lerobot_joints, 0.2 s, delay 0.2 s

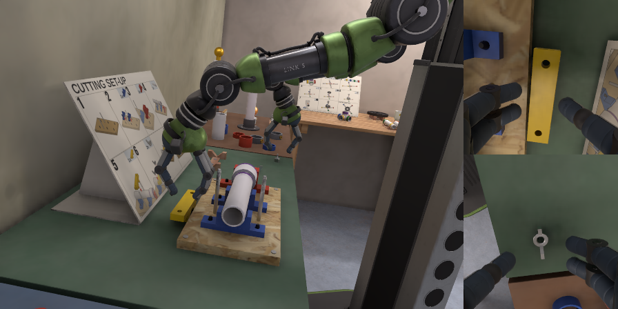R joints 18 -19 93 -2 -111 5, 239 -288 834, 2 -10 -99, 93 -37 6, 49, tips 0 -34 146, 12 33 147, -12 33 147. L joints -14 21 49 7 -35 167, 597 83 843, -7 4 -100, 92 -38 -8, 35, tips 0 26 144, 12 -27 146, -12 -26 146. Torso joints 816. Base. Camera 675 716 1135, -25 -92 -31, -97 22 11
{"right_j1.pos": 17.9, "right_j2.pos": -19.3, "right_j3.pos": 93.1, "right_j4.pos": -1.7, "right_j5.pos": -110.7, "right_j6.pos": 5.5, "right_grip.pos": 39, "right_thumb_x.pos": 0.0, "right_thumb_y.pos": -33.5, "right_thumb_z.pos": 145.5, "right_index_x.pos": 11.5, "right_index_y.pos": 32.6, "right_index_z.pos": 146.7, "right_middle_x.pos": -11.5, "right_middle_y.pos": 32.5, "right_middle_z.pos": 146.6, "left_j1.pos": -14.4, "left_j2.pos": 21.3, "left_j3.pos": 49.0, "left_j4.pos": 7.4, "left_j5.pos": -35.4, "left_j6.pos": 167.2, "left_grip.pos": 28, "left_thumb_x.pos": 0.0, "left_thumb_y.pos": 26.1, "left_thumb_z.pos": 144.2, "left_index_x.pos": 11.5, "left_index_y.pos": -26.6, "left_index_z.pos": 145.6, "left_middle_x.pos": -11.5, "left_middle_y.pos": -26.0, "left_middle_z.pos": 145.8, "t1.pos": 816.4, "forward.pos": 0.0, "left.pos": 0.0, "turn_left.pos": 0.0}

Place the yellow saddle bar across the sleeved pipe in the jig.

{"right_j1.pos": 17.9, "right_j2.pos": -19.3, "right_j3.pos": 93.1, "right_j4.pos": -1.7, "right_j5.pos": -110.7, "right_j6.pos": 5.4, "right_grip.pos": 39, "right_thumb_x.pos": 0.0, "right_thumb_y.pos": -33.5, "right_thumb_z.pos": 145.6, "right_index_x.pos": 11.5, "right_index_y.pos": 32.2, "right_index_z.pos": 146.7, "right_middle_x.pos": -11.5, "right_middle_y.pos": 32.5, "right_middle_z.pos": 146.6, "left_j1.pos": -14.4, "left_j2.pos": 25.8, "left_j3.pos": 36.0, "left_j4.pos": 9.4, "left_j5.pos": -26.8, "left_j6.pos": 164.8, "left_grip.pos": 31, "left_thumb_x.pos": 0.0, "left_thumb_y.pos": 28.7, "left_thumb_z.pos": 145.4, "left_index_x.pos": 11.5, "left_index_y.pos": -28.1, "left_index_z.pos": 146.9, "left_middle_x.pos": -11.5, "left_middle_y.pos": -27.9, "left_middle_z.pos": 147.0, "t1.pos": 816.4, "forward.pos": 0.0, "left.pos": 0.1, "turn_left.pos": 0.0}
